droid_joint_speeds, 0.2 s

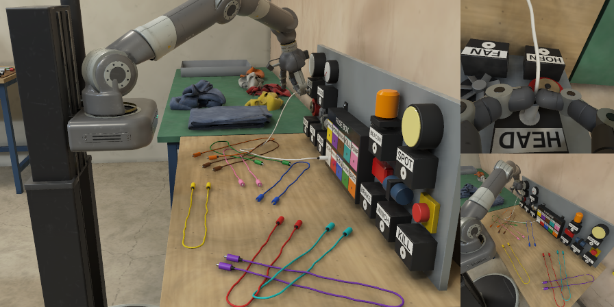R joints -28 59 31 53 -56 68 -58, 676 524 210, 27 14 -95, -13 99 10, 0, tips 0 -15 158, 30 112 167, 0 8 159, -30 114 166. Torso joints 797. Base. Camera 294 -1254 573, 6 95 -32, 100 -7 -1

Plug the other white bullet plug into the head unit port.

[0.00, -0.09, 0.00, 0.17, 0.01, -0.08, 0.12, 1.00, 0.000, 0.000, 0.000, 0.000, -0.005, 0.005, 0.000, 0.000, 0.000, 0.000, 0.001, -0.003, 0.000, 0.001, 0.000, 0.00]
